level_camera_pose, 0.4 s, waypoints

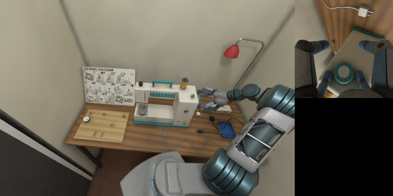R 363 607 543, -55 71 45, -65 -2 -76, 103, tips 0 -61 158, 61 0 157, 0 61 157, -61 0 158. Base. Head -26 47. Camera 1538, 0 74 68, 100 0 0
R591652386445571545435498424103t500500500i500500500m500500500r500500500 B500500500 E500500

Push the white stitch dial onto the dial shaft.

R598638383446571545435499424089t500509500i491500500m500491500r509500500
